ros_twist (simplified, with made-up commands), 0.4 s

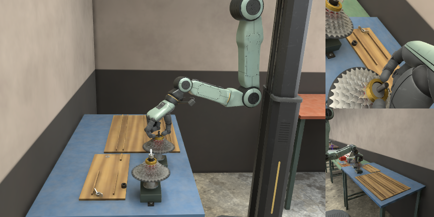R 435 188 143, 3 2 -100, 82 57 4, 19, tips 18 29 129, 24 82 130, 8 52 80, -13 49 71. Base. Camera 297 1452 678, 9 -95 -30, -99 -10 2

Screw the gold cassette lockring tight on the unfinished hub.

twist: {linear: {x: 0.000, y: 0.000, z: 0.000}, angular: {x: 0.00, y: 0.01, z: -0.15}}
gripper: {position: 0.004}
thumb: {thumb_x: 0.000, thumb_y: 0.000, thumb_z: 0.000}
index: {index_x: 0.000, index_y: -0.003, index_z: 0.001}
middle: {middle_x: 0.000, middle_y: 0.003, middle_z: -0.005}
ring: {ring_x: 0.000, ring_y: 0.003, ring_z: -0.007}
cmd_vel: {linear: {x: 0.000, y: 0.000}, angular: {z: 0.000}}
